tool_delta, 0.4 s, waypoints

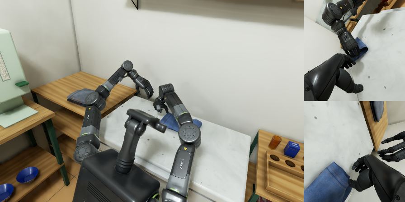R 120 646 950, 50 83 25, -78 31 54, 33, tips 15 23 124, 21 71 125, 4 71 125, -13 72 122, -28 73 109. L -13 590 1047, 23 96 16, -82 10 57, 70, tips 15 -4 125, 21 -89 125, 4 -89 125, -13 -90 122, -27 -91 108. Base. Camera 1577, 3 52 85, 100 -7 0

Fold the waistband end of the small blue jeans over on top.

R477460463485505508515t500490500i500509500m500509500r500509500l501509500 L500500500500500500501t500500500i500500500m500500500r500500500l500500500 B500500500
